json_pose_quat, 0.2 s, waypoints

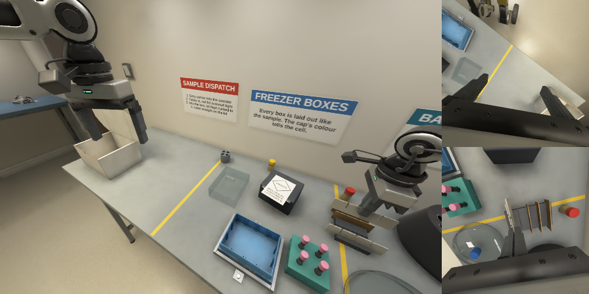R 407 -337 126, 0 0 -100, 91 -41 0, 1. L 402 286 312, 0 0 -100, 0 100 0, 110. Base. Camera 128 11 481, 83 10 -55, 12 -99 0
{"right": {"position": [0.407, -0.337, 0.126], "rotation": [0.000, -0.840, -0.542, -0.001], "gripper": 0.001}, "left": {"position": [0.402, 0.286, 0.312], "rotation": [0.001, 0.000, 1.000, -0.001], "gripper": 0.110}, "base": [0.000, 0.000, 0.000]}

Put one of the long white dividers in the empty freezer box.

{"right": {"position": [0.397, -0.282, 0.146], "rotation": [0.000, -0.838, -0.546, -0.002], "gripper": 0.000}, "left": {"position": [0.402, 0.287, 0.312]}}
